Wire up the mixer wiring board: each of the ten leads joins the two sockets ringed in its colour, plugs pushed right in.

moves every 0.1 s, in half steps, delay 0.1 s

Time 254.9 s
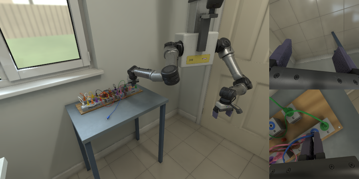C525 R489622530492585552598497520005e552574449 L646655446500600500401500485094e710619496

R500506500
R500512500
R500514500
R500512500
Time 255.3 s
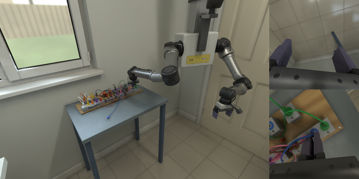C525 R489624530492585552598497521005e552575449 L646655446500600500401500485094e710619496

R500512500
R502514500
R504516498
R504516498
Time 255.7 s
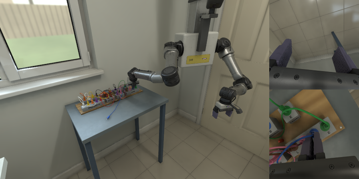C525 R489626530492585553598497520005e552576450 L646655446500600500401500485094e710619496

R506520499
R508524499
R510524499
R510518499
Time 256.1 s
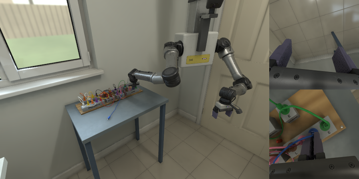C525 R490628529491584554598497521005e554578450 L646655446500600500401500485094e710619496

hold
hold
hold
R504510498498500498500
R500504500500500500512
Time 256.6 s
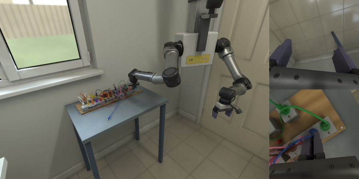C525 R490628529491583554598497521005e554578450 L646655446500600500401500485094e710619496

R500502500
hold
hold
hold
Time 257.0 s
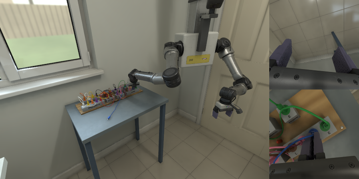C525 R490628529491583554598498521013e554578450 L646655446500600500401500485094e710619496

hold
R500496496
R499480486
R499462470
